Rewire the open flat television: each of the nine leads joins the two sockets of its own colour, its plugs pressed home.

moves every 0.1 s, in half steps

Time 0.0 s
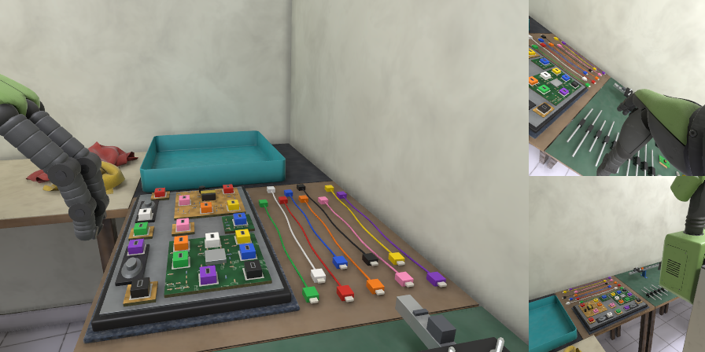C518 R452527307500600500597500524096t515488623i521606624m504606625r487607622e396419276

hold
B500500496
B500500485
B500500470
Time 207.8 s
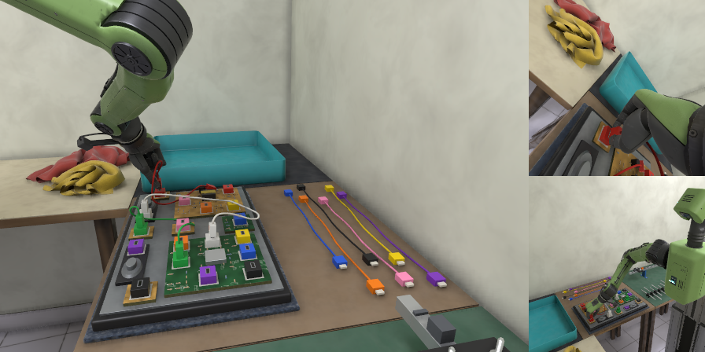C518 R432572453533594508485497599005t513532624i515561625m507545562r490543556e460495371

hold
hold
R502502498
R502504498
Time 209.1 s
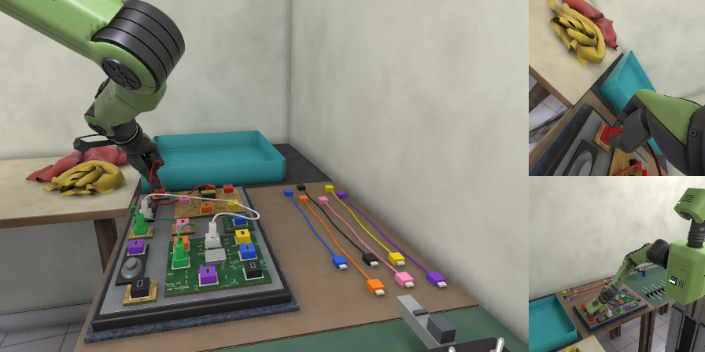C518 R431572453535593508483498598005t513532624i515561625m507545562r490543556e459497371

R506504499501514506500
R506506501498514498500
R502508502497506491500
R506508499500492502500
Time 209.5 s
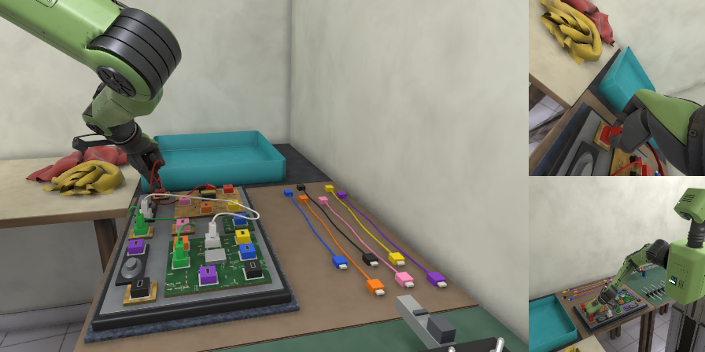C518 R431572453535593506490498599005t512533624i515561626m507545562r490543556e457500370

R511508496502482514500
R509510497499486504500
R504514501498496489500
R504514499499506496500
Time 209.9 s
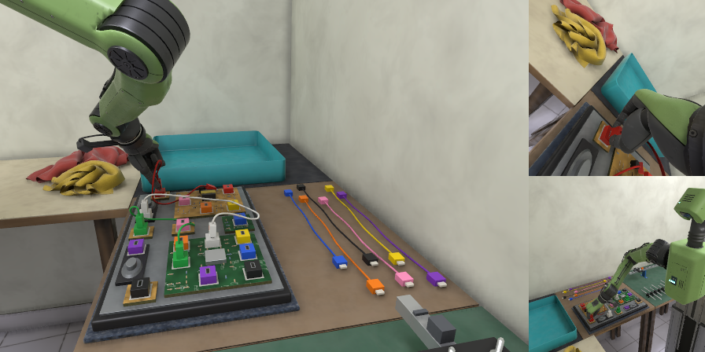C518 R431572453534594509481497598005t512533624i515561626m507545562r490543556e460495371

R509514497501510508500
R512516500499508504500
R510516500497504495500
hold
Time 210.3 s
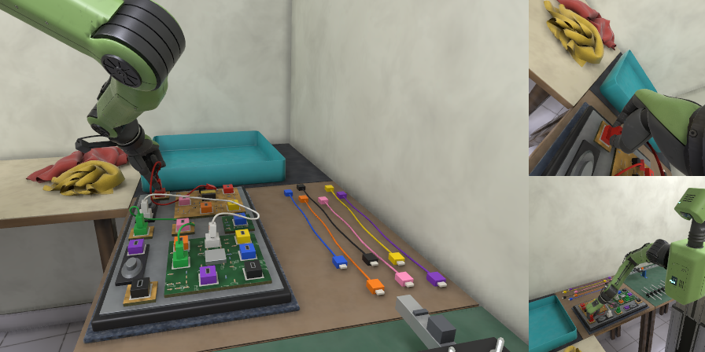C518 R431573453533594508485497599005t512533624i515561626m507545562r490543556e459497371

hold
R511514498498500500500
hold
hold
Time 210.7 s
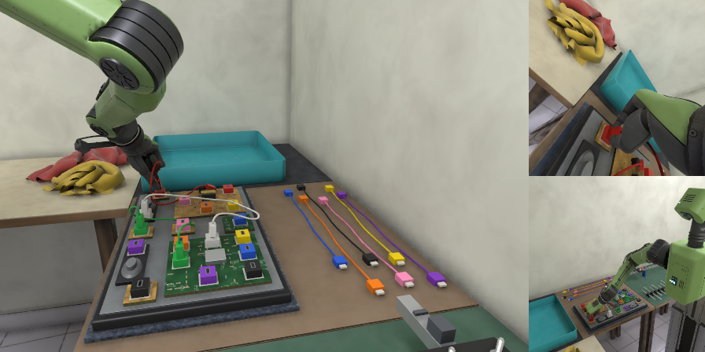C518 R431573453533594508485497599005t512533624i515561626m507545562r490543556e459497370

Rt507533485i507466483
R508514499498500498500
R506512501496496489500t507534484i507465482
R504512503495494485500
R508512501498504498500
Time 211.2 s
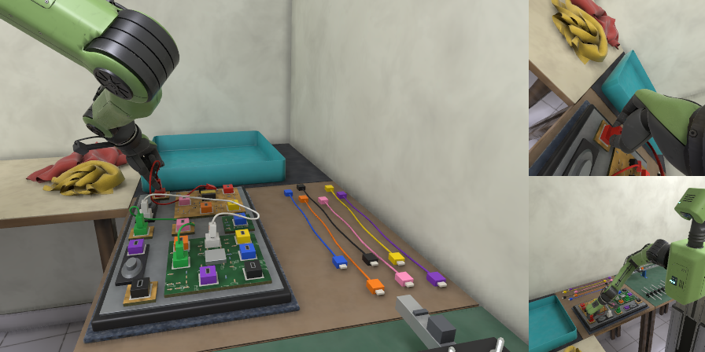C518 R431573453538592508483499599005t513533624i516561626m507545562r490543556e457501369

R513514498502514513500
R513516498499508504500
R508518501494498491500
R508520499495496493500
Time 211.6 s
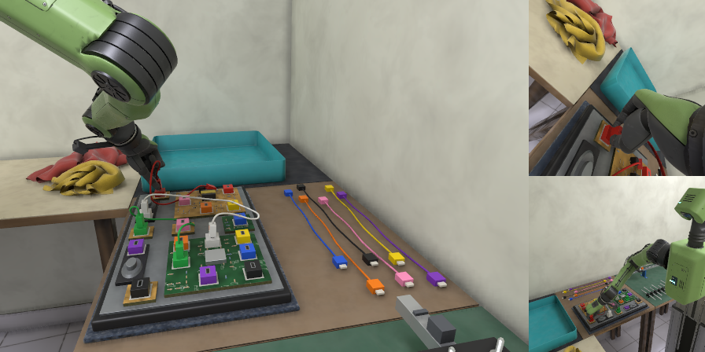C518 R431573453537593506487498599005t512533623i516561626m507545562r490543556e456502369

R511518498498500502500
R513518498
hold
hold
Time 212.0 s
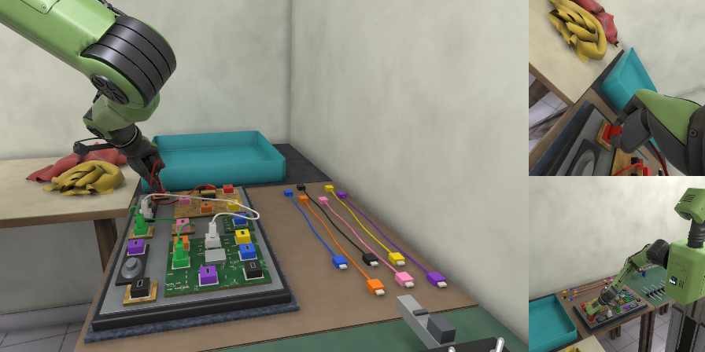C518 R431574453537593506486499599005t512533623i516561626m507545562r490543556e457502369

hold
hold
R504508499500500500500
R502504500t505526490i505472488
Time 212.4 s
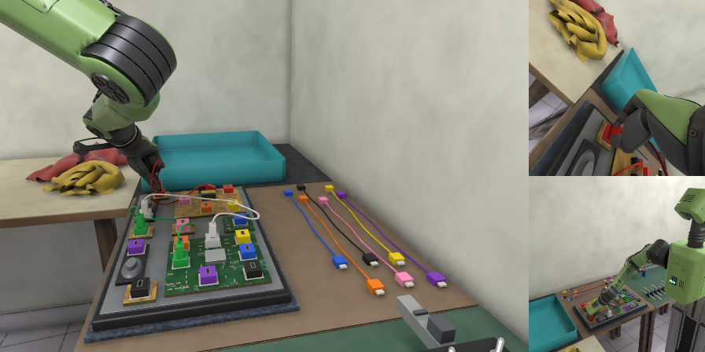C518 R431573453537593506486499599005t512533623i516561626m507545562r490543556e457502369

R500504500t502509497i502490497
Rt500499500i500501500
Rt500498500i500502500
Rt500497500i499503500
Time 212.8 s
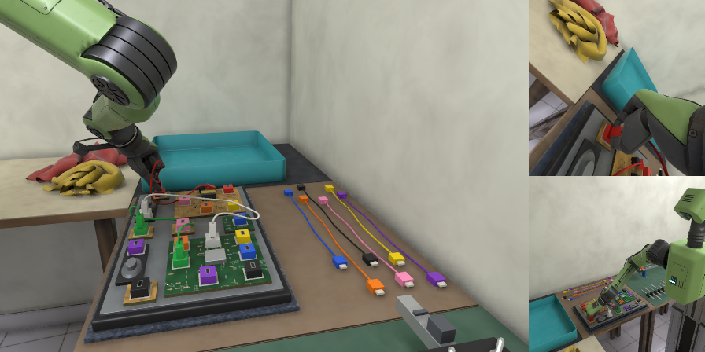C518 R431574453537593506486499599008t512531624i516564626m507545562r490543556e456502369

Rt500496500i499503500
Rt502495500i500504499m500499505r500498504
Rm500499504r500497506
Rt503498501i500501500m500499507r500498508
